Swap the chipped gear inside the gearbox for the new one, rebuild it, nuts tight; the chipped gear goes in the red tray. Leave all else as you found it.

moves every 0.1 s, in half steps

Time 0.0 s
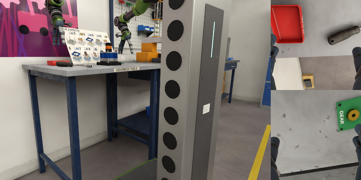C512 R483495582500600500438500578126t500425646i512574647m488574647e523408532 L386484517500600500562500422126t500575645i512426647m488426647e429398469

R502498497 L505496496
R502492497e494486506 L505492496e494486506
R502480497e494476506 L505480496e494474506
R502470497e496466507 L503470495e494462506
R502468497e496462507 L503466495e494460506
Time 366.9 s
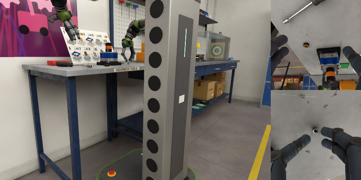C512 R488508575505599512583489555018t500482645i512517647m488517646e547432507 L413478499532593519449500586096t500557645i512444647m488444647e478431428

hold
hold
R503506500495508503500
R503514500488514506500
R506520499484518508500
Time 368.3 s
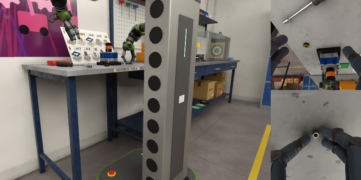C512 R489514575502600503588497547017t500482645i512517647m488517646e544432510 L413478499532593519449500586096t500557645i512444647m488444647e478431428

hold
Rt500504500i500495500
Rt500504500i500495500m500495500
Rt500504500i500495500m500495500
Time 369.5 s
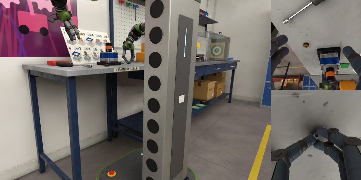C512 R489513575502600503588497547000t500492644i512510647m488502644e545432509 L413478499532593519449500586096t500557645i512444647m488444647e478431428

R501460498t500506498
R501446498
R501432498
R501420498
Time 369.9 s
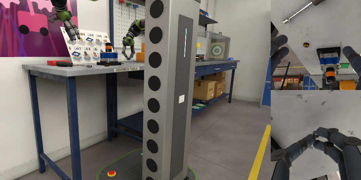C512 R489504575501600503588497547000t500491644i512510647m488502644e546432508 L413478499532593519449500586096t500557645i512444647m488444647e478431428

R501410498
R501408496500498500500
R496410492500494500500
R484426475503484500500
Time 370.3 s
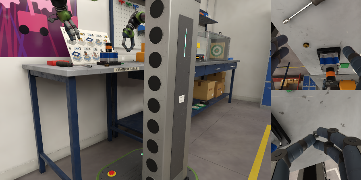C512 R488489574501600503588497548000t500491644i512510647m488502644e547432506 L413478499532593519449500586096t500557645i512444647m488444647e478431428

R467448454504470498500
R451470433507458498500
R441484420510450497500
R439492419508448499500
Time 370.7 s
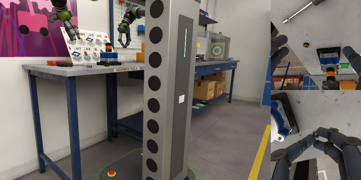C512 R480484564502600508574493566000t500491644i512510647m488502644e549432506 L413478499532593519449500586096t500557645i512444647m488444647e478431428

R442496424508450499500
R451496433506456499500
R458496444506464499500
R467498454503470500500
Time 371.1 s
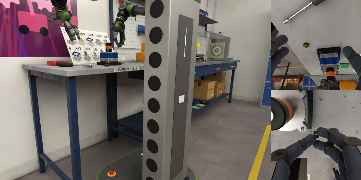C512 R472484554500599513556489582000t500491644i512510647m488502644e550432508 L413478499532593519449500586096t500557645i512444647m488444647e478431428

R474498465503478500500
R484498475502484501500
hold
hold
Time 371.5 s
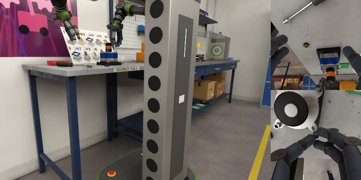C512 R469483550499599514549488586000t500491644i512510647m488502644e550432510 L413478499532593519449500586096t500557645i512444647m488444647e478431428

hold
R501500498
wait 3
R501502498
R501506498i500488495
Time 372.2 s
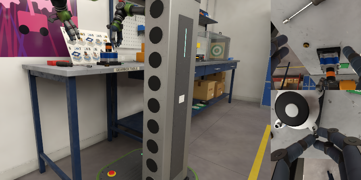C512 R469484550499599514549489587000t500491644i512510647m488502644e550432510 L413478499532593519449500586096t500557645i512444647m488444647e478431428

R501510498502500501500
R502512497
R502514497
R502514497503500502500
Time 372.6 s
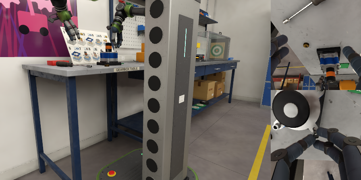C512 R469486550498599514549488586000t500491644i512510647m488502644e550432509 L413478499532593519449500586096t500557645i512444647m488444647e478431428

R501514498
R501514498
R501514498
R501514498
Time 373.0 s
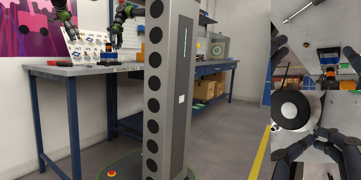C512 R469488550497599515549488586000t500491644i512510647m488502644e551432509 L413478499532593519449500586096t500557645i512444647m488444647e478431428

R503514500
R503514500
R503512500
hold
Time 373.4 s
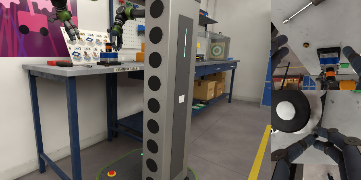C512 R469491550497599515549488586000t500491644i512510647m488502644e551432509 L413478499532593519449500586096t500557645i512444647m488444647e478431428

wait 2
Rt500504499i500492497
Rt500501500i500498499m500499500
Rt500499500i500501500m500501500
Rt500498500i500502500m500503500
R501500498t500496500i500503500m500504500
Rt500494500i500506500m500508501
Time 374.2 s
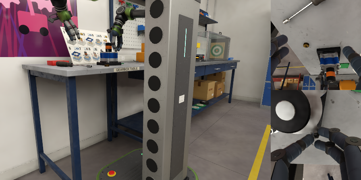C512 R469491550497599515549488586004t500488645i512513647m488505644e551432509 L413478499532593519449500586096t500557645i512444647m488444647e478431428

Rt500485500i500514499m500518502
Rt500478500i500520499m500526502
Rt500474501i500525500m500529502
Rt500472501i500527500m500531501
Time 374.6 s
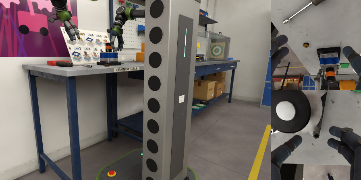C512 R469491550497599515549488586054t500463646i512535647m488532647e551432509 L413478499532593519449500586096t500557645i512444647m488444647e478431428

Rt500472500i500527500m500531500
Rt500473500i500527500m500530500
Rt500476499i500524500m500528499
Rt500475494i500526494m500528494
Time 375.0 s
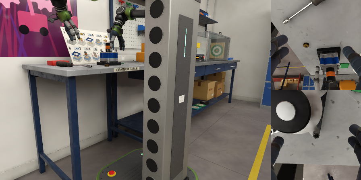C512 R469491550497599515549488586122t500430646i512568647m488570647e551432509 L413478499532593519449500586096t500557645i512444647m488444647e478431428

Rt500472486i500527487m500527487
Rt500471482i500530482m500528483
Rm500521486
Ri500513491
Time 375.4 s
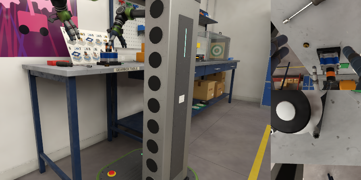C512 R469491550497599515549488586126t500399628i512599631m488600630e551432509 L413478499532593519449500586096t500557645i512444647m488444647e478431428

hold
hold
R501496498
R501490498
R501478498
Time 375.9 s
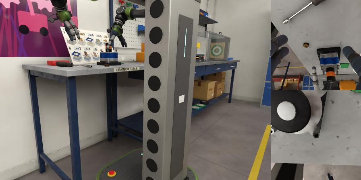C512 R469490550497599515549488586126t500397627i512600630m488602629e551432509 L413478499532593519449500586096t500557645i512444647m488444647e478431428

R503462500
R503446500
R503432500
R493432502505490504500
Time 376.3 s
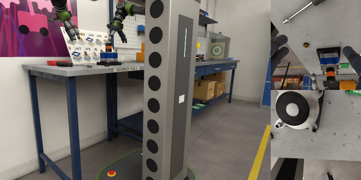C512 R469482550497599516549488586126t500397627i512600630m488602629e551432509 L413478499532593519449500586096t500557645i512444647m488444647e478431428

R469444514518458519500
R444460522534424534500
R429468526546398541500
R424466519552386544500
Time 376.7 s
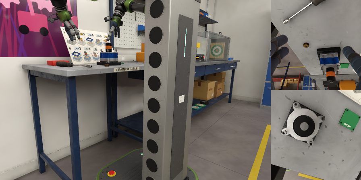C512 R460475554472592527514476596126t500397627i512600630m488602629e550432510 L413478499532593519449500586096t500557645i512444647m488444647e478431428

R427462509554380538500
R431460497555378533500
R440460483556376529500
R451462469554374525500
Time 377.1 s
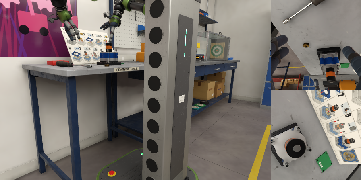C512 R448468553438575521460446574126t500397627i512600630m488602629e549432511 L413478499532593519449500586096t500557645i512444647m488444647e478431428

R465466457551372520500
R481472450549372513500
R496478443544370509500
R511484440542370505500
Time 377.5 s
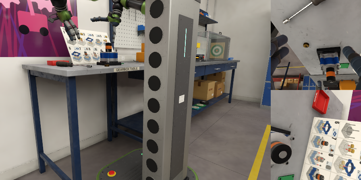C512 R444463545427568490431429515126t500397627i512600630m488602629e546432513 L413478499532593519449500586096t500557645i512444647m488444647e478431428

R527490437536370503500
R541494438531370499500
R556498442525370497500
R568504449521370496500
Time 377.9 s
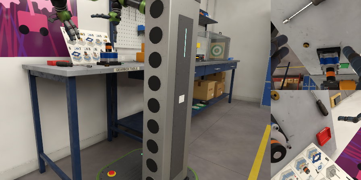C512 R451463535448573455443432454126t500397627i512600630m488602629e544432514 L413478499532593519449500586096t500557645i512444647m488444647e478431428

R580514456515368497500
R588522465510368497500
R593528476504366498500
R595530489503366500500
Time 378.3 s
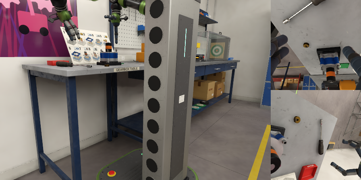C512 R465466529491576436490435424126t500397627i512600630m488602629e544432514 L413478499532593519449500586096t500557645i512444647m488444647e478431428

R596530504501366498500
R594530520501366498500
R587530538500366500500
R574528545500378500500
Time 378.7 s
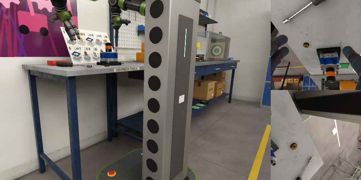C512 R481471532537576447544436437126t500397627i512600630m488602629e545432514 L413478499532593519449500586096t500557645i512444647m488444647e478431428

R548518535500416500500
R525508520
hold
hold
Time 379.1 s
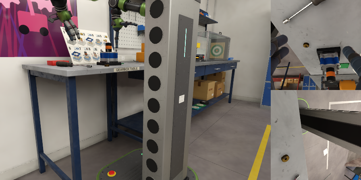C512 R486473536550576459559435452126t500397627i512600630m488602629e545432514 L413478499532593519449500586096t500557645i512444647m488444647e478431428

hold
hold
hold
R503500500
R504500498
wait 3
R501504498
R500510500
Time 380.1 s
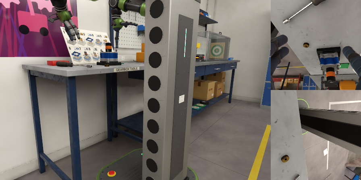C512 R486473536550576459559436452126t500397627i512600630m488602629e545432514 L413478499532593519449500586096t500557645i512444647m488444647e478431428

R500520500
R497528495502508501500
R475526473502548501500
R446518452500598500500
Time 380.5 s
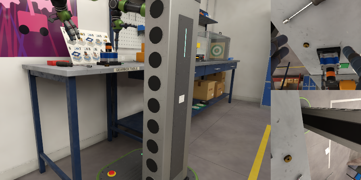C512 R484476536546578458557437447126t500399628i512600630m488602629e546432513 L413478499532593519449500586096t500557645i512444647m488444647e478431428

R417514447496636499500
R396512461492654497500t500498498
R386510484491658498500t500498498
R383512510491660498500t500498498
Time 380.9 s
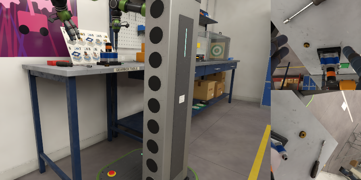C512 R469477528501579439503439421126t500398628i512600630m488602629e546432513 L414478499532593519449500586096t500557645i512444647m488444647e478431428

R389510535490660500500
R400510559490660503500t500497497
R416510581491660505500
R435510599492660507500t500497497
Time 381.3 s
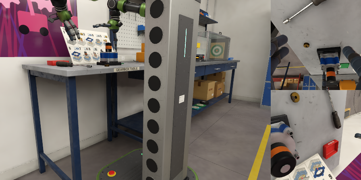C512 R450477536453579461441439448126t500398628i512600630m488602629e544432514 L413478499532593519449500586096t500557645i512444647m488444647e478431428

R459510610494660508500
R484510617495660509500t500496497
R511510618498660509500
R538512614498660509500t500497497
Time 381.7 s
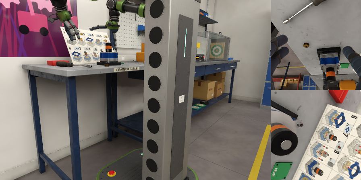C512 R444476555439579513423438514126t500396626i512600630m488602629e542432515 L413478499532593519449500586096t500557645i512444647m488444647e478431428

R565510602501660508500
R588510585502662507500
R606510563505662507500
R616510540506662505500
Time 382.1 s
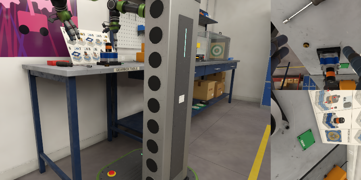C512 R456477572472579555462438569126t500397626i512600630m488602629e542432515 L413478499532593519449500586096t500557645i512444647m488444647e478431428

R621510514508662503500t500498498
R621510488509662502500
R616510462507662501500
R605510438508662499500
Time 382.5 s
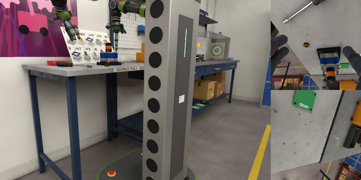C512 R477476572525579557530438573126t500397627i512600630m488602629e544432514 L414478499532593519449500586096t500557645i512444647m488444647e478431428

R590512418507662498500
R569510399507662495500
R545510388505662494500
R521508386503654492500
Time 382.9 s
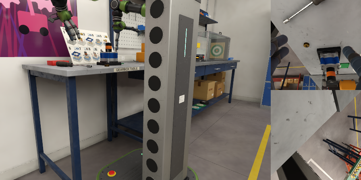C512 R490477557559579516576439522126t500398627i512600630m488602629e546432513 L414478499532593519449500586096t500557645i512444647m488444647e478431428

R504496414502612491500
R498484450502564491500t500496497
R498482480
Rt500499499
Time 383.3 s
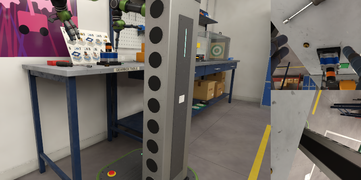C512 R490475546562578486576437483126t500394624i512600630m488602629e546432513 L413478499532593519449500586096t500557645i512444647m488444647e478431428

Rt500502502
Rt500503502
hold
hold
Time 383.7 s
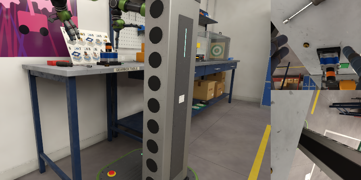C512 R490474546562577486575436482126t500397627i512600630m488602629e546432513 L413478499532593519449500586096t500557645i512444647m488444647e478431428

R504498537498450499500
R500498574498400499500
R488500603500360500500
R467500606500346500500
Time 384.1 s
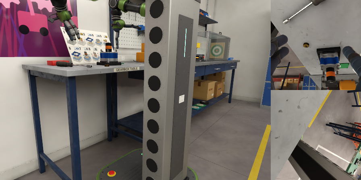C512 R490474555563576512575435514126t500399628i512600630m488602629e545432514 L413478499532593519449500586096t500557645i512444647m488444647e478431428

R445500599502342501500
R423500585500340500500
R404500564500340500500
R389500540500338500500
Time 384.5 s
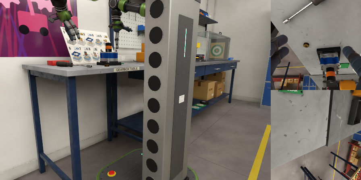C512 R479474571531577556536436567126t500399628i512600630m488602629e544432514 L413478499532593519449500586096t500557645i512444647m488444647e478431428

R384498515500338503500
R383498490500338503500
R390500465499340502500
R400500439500340500500
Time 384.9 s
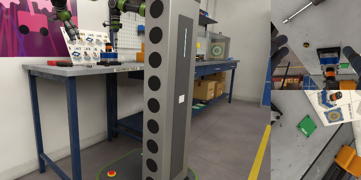C512 R459474572475577559470436571126t500399628i512600630m488602629e544432514 L413478499532593519449500586096t500557645i512444647m488444647e478431428

R416500419500340500500
R434498402499340502500
R460498389499340502500
R485498384499340502500
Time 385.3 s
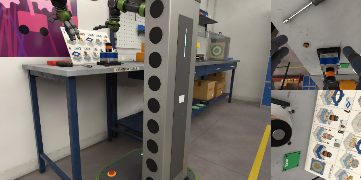C512 R445474557439577518426436521126t500399628i512600630m488602629e544432514 L413478499532593519449500586096t500557645i512444647m488444647e478431428

R511498382499340502500
R536500386500340500500
R562500396500338500500
R582500412500338500500
